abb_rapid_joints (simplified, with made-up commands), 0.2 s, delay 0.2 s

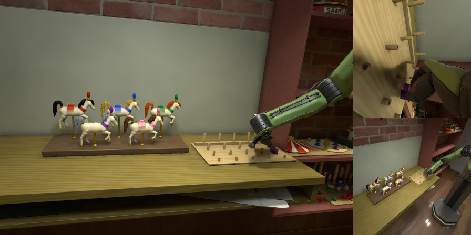R joints -21 44 83 -104 69, 114 -568 38, -77 -6 -63, 6 -100 3, 12, tips 15 28 124, 15 66 125, 6 44 74, -10 40 65. Torso joints 811. Base. Camera 750 386 412, -20 -95 -25, -98 19 7
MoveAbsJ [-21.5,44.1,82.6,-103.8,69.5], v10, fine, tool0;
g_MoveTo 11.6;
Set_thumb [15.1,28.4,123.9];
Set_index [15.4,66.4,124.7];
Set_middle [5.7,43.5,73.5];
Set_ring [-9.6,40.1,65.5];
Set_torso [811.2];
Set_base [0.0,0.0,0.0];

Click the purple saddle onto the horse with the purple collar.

MoveAbsJ [-20.6,43.1,80.4,-101.6,69.4], v50, fine, tool0;
g_MoveTo 12.9;
Set_thumb [15.3,27.0,124.3];
Set_index [15.5,66.9,125.1];
Set_middle [6.2,43.5,74.7];
Set_ring [-9.9,40.1,66.5];
